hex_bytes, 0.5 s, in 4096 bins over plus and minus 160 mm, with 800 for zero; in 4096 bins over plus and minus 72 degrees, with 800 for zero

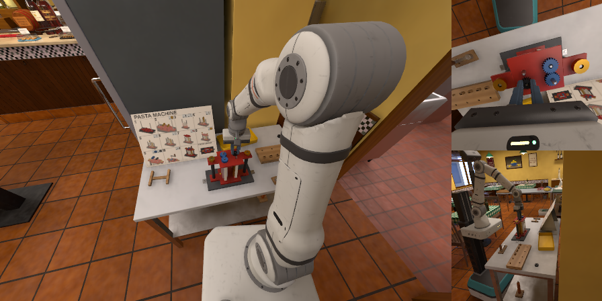R 44 526 464, 0 100 0, -100 0 -6, 14. Base. Camera 722, 0 75 67, 100 0 0

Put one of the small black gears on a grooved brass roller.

7E77F36D1800800800DE7800800800
